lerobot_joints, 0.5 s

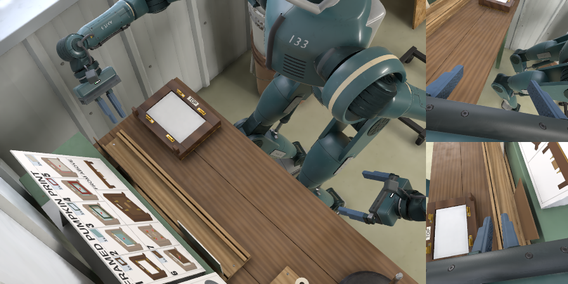R joints 64 35 -50 73 -77 89 -75, 543 -140 164, -9 68 -72, 96 24 10, 16. L joints -52 12 69 130 -67 105 -87, 124 343 105, 38 -74 -56, -91 -41 -7, 110. Torso joints 329. Base. Camera 574 649 1307, -16 -45 -88, -87 49 -9
{"right_j1.pos": 64.4, "right_j2.pos": 35.0, "right_j3.pos": -49.6, "right_j4.pos": 72.5, "right_j5.pos": -77.4, "right_j6.pos": 89.5, "right_j7.pos": -74.6, "right_grip.pos": 15, "left_j1.pos": -52.5, "left_j2.pos": 12.0, "left_j3.pos": 68.9, "left_j4.pos": 129.8, "left_j5.pos": -67.3, "left_j6.pos": 105.3, "left_j7.pos": -87.4, "left_grip.pos": 100, "t1.pos": 329.3, "forward.pos": 0.0, "left.pos": 0.0, "turn_left.pos": 0.0}

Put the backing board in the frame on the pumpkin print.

{"right_j1.pos": 66.1, "right_j2.pos": 33.2, "right_j3.pos": -50.2, "right_j4.pos": 68.7, "right_j5.pos": -77.7, "right_j6.pos": 90.6, "right_j7.pos": -75.6, "right_grip.pos": 15, "left_j1.pos": -52.5, "left_j2.pos": 12.1, "left_j3.pos": 68.9, "left_j4.pos": 129.8, "left_j5.pos": -67.3, "left_j6.pos": 105.3, "left_j7.pos": -87.4, "left_grip.pos": 100, "t1.pos": 329.3, "forward.pos": 0.0, "left.pos": 0.0, "turn_left.pos": 0.0}
